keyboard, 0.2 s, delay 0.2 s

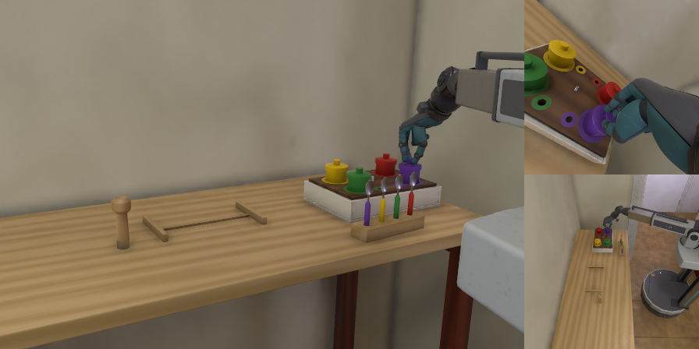R 386 342 1451, 0 100 0, -48 -1 88, 11, tips 15 33 121, 23 59 122, 7 60 122, -8 30 66, -17 31 59. Base. Camera 464, 0 26 97, 100 -2 0

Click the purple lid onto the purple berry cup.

> r1 w1 x11 thumb 0 0 -1 ring 1 0 1 little 0 0 2
